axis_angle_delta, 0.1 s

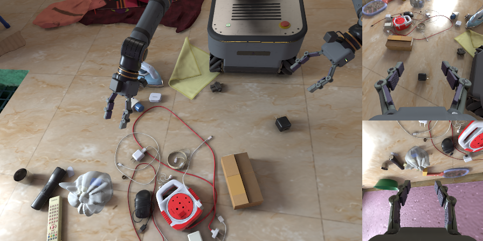R 694 -446 292, 63 -32 -71, 45 89 0, 60. L 481 142 289, 32 -67 -67, -90 -43 0, 90. Camera 1070 -85 915, -52 -19 -83, -17 98 -12

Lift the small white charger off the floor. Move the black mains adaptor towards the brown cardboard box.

right position: 0.0 -0.1 -2.7
left position: 0.0 0.0 -2.8
